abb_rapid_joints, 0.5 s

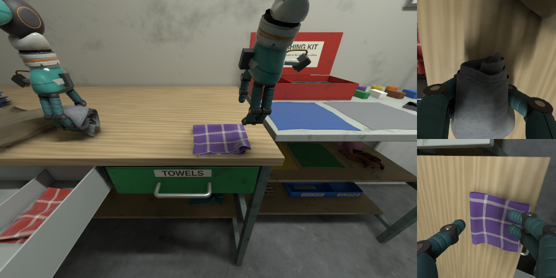R joints 112 47 -112 99 83 -46 -107, 545 -93 921, 37 9 -93, -92 -11 -38, 59, tips 0 -39 146, 12 37 147, -12 38 146. L joints 73 55 -63 56 84 -82 -163, 583 381 862, 2 0 -100, 100 2 2, 14, tips 0 16 145, 12 -15 146, -12 -16 146. Torso joints 481. Base. Head 0 33. Camera 197 0 1056, 84 0 -54, 0 -100 0
T_ROB_R: MoveAbsJ [111.7,46.5,-112.3,98.6,82.8,-45.8,-107.0], vmax, fine, tool0;
T_ROB_R: g_MoveTo 59.3;
T_ROB_R: Set_thumb [0.0,-38.9,145.7];
T_ROB_R: Set_index [11.5,37.4,146.6];
T_ROB_R: Set_middle [-11.5,37.6,146.4];
T_ROB_L: MoveAbsJ [72.7,55.3,-63.0,56.4,83.7,-81.8,-163.5], vmax, fine, tool0;
T_ROB_L: g_MoveTo 14.2;
T_ROB_L: Set_thumb [0.0,16.2,144.7];
T_ROB_L: Set_index [11.5,-14.7,146.1];
T_ROB_L: Set_middle [-11.5,-15.6,146.2];
Set_torso [480.7];
Set_base [0.0,0.0,0.0];
Set_head [0.0,33.0];

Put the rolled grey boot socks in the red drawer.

T_ROB_R: Set_thumb [0.0,-38.6,145.8];
T_ROB_R: Set_index [11.5,37.7,146.7];
T_ROB_R: Set_middle [-11.5,37.9,146.4];
T_ROB_L: MoveAbsJ [71.8,58.7,-61.2,62.5,83.9,-83.5,-144.2], vmax, fine, tool0;
T_ROB_L: g_MoveTo 0.0;
T_ROB_L: Set_thumb [0.0,13.8,144.2];
T_ROB_L: Set_index [11.5,-12.8,145.1];
T_ROB_L: Set_middle [-11.5,-12.8,145.4];
